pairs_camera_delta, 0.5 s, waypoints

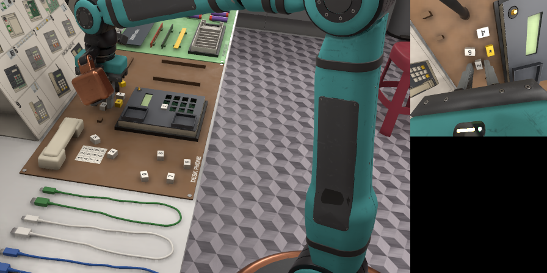R -247 -85 1167, -8 82 57, 98 18 -12, 26. Camera 635, 8 -82 -57

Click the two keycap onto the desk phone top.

position x=+1 y=-6 z=-3 rotation rx=+0.0 ry=-0.2 rz=-0.1 grip=-26
